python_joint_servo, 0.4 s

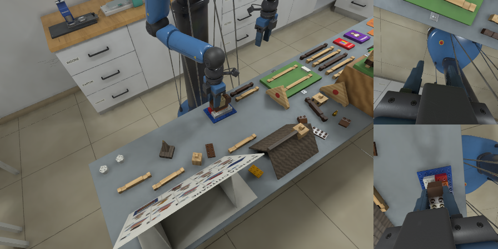R joints -6 -28 121 0 -93 106, 264 -198 89, 0 0 -100, -98 18 0, 30. L joints -2 -46 139 0 -94 2, 166 213 151, 0 0 -100, 0 -100 0, 50. Torso joints 747. Base. Camera 713 -609 750, -52 30 -80, 61 79 -11
right.servo_j([-0.098, -0.483, 2.105, -0.002, -1.619, 1.854])
right.gripper.move(0.030)
left.servo_j([-0.028, -0.798, 2.432, 0.001, -1.635, 0.030])
left.gripper.move(0.050)
torso.move(0.747)
base.move(0.000, 0.000, 0.000)

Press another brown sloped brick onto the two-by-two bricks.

right.servo_j([-0.097, -0.485, 2.105, -0.002, -1.615, 1.853])
right.gripper.move(0.045)
left.servo_j([-0.029, -0.797, 2.431, 0.001, -1.635, 0.030])
